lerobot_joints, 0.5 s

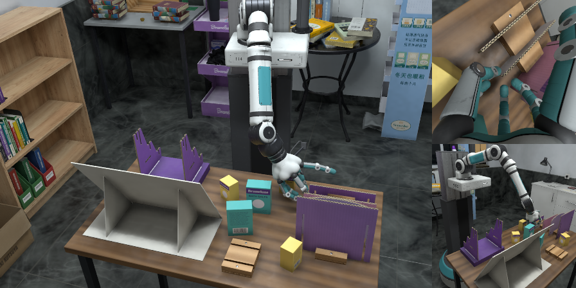R joints -10 63 83 58 39 -32, 661 240 66, 7 55 -83, 99 -12 0, 29, tips 0 -22 147, 110 -36 130, 13 18 147, -13 19 147, -35 -11 147. Torso joints 761. Base. Camera 1863 260 1035, -81 -21 -54, -21 98 -6
{"j1.pos": -9.8, "j2.pos": 63.5, "j3.pos": 82.7, "j4.pos": 58.3, "j5.pos": 38.7, "j6.pos": -31.6, "grip.pos": 19, "thumb_x.pos": 0.0, "thumb_y.pos": -22.4, "thumb_z.pos": 146.7, "index_x.pos": 110.4, "index_y.pos": -36.1, "index_z.pos": 130.0, "middle_x.pos": 13.4, "middle_y.pos": 18.5, "middle_z.pos": 146.8, "ring_x.pos": -13.3, "ring_y.pos": 18.7, "ring_z.pos": 146.6, "little_x.pos": -35.2, "little_y.pos": -11.4, "little_z.pos": 146.7, "t1.pos": 760.7, "forward.pos": 0.0, "left.pos": 0.0, "turn_left.pos": 0.0}

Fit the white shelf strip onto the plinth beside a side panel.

{"j1.pos": -10.4, "j2.pos": 65.2, "j3.pos": 81.2, "j4.pos": 59.5, "j5.pos": 38.4, "j6.pos": -32.2, "grip.pos": 19, "thumb_x.pos": 0.0, "thumb_y.pos": -22.5, "thumb_z.pos": 146.7, "index_x.pos": 111.4, "index_y.pos": -36.5, "index_z.pos": 129.0, "middle_x.pos": 13.2, "middle_y.pos": 18.4, "middle_z.pos": 146.8, "ring_x.pos": -13.1, "ring_y.pos": 18.5, "ring_z.pos": 146.5, "little_x.pos": -35.7, "little_y.pos": -11.4, "little_z.pos": 146.8, "t1.pos": 760.7, "forward.pos": 0.0, "left.pos": 0.0, "turn_left.pos": 0.0}
